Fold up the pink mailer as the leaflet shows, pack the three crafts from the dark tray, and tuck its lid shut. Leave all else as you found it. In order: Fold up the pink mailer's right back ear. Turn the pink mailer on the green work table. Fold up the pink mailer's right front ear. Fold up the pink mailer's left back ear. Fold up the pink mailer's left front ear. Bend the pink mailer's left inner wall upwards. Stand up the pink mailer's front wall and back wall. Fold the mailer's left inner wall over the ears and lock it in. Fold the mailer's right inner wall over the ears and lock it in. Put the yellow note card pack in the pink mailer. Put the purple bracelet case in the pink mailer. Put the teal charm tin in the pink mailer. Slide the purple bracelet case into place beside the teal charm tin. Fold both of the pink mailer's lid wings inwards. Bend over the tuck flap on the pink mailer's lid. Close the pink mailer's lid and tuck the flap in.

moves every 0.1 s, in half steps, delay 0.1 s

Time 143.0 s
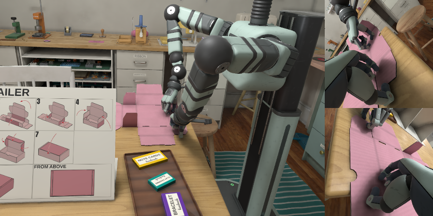C524 R519630530508599494443500418009t513524587i515554589m506537556r492535550e517527597 L525628488496598519521520404019t514484591i514441591m505464563r492466556e534532412

Rt501497503m500500503 L499468512531500505500t500495499
Rm500500503r500499503 L499466514521500506500t500493498
Rt501497503m500500502 L499476514t500492497
Ri499504503m500500502 L499490512506500501500t500491496
Rr500500501 Lt501490496
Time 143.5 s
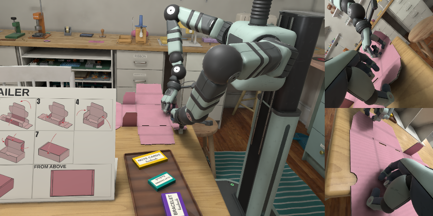C524 R519630530508599494443500418010t512523587i515554589m506537559r492534553e517527597 L525623490492593535520536409020t513485592i514441591m505464563r492466556e539535406

Rr500500501 Lt501490497
Rt502498503m500500501 Lt501490497
Rr500500501
Lt501491498
hold
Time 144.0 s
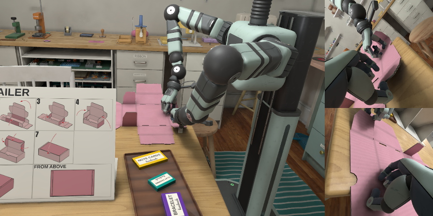C524 R519630530508599494444500417011t512522587i515554589m506537561r492534554e517527597 L525623490492593536520537409015t513480588i514441591m505464563r492466556e540536405

Rm500500501 Lt502493500
hold
Lt502494501
L500492518504502500500t502495501
L497470536510502501500t501495501
Ri499504503 L493454553516500503500t501496502
